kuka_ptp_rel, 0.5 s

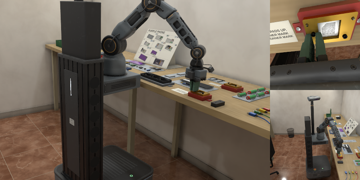R joints 66 36 102 0 42 120, 247 -428 44, 0 0 -100, -10 -99 0, 7. Torso joints 463. Base. Camera -894 -1142 422, 67 68 -29, 72 -69 4

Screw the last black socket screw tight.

PTP_REL {A1 -1.00, A2 -0.81, A3 1.48, A4 0.02, A5 -0.60, A6 39.38}
GRIP(21.8)
